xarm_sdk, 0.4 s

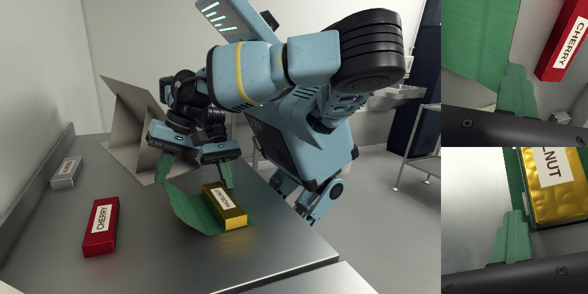R 352 234 17, -1 68 -73, 100 0 -1, 0. L 534 261 92, 40 -1 -92, 92 0 40, 0. Base. Camera 596 773 371, -35 -86 -38, -93 37 1
right.set_servo_cartesian([351.6, 234.4, 17.2, -179.2, -43.1, 89.7])
right.set_gripper_position(0)
left.set_servo_cartesian([534.0, 261.4, 91.7, 156.6, 0.5, 89.9])
left.set_gripper_position(0)
base.move(0.0, 0.0, 0.0)

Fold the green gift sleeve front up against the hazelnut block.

right.set_servo_cartesian([352.1, 233.7, 12.5, -179.1, -42.4, 89.5])
left.set_servo_cartesian([491.4, 261.5, 109.3, 168.5, 0.3, 90.1])
left.set_gripper_position(3)
base.move(-0.1, 0.1, 0.0)
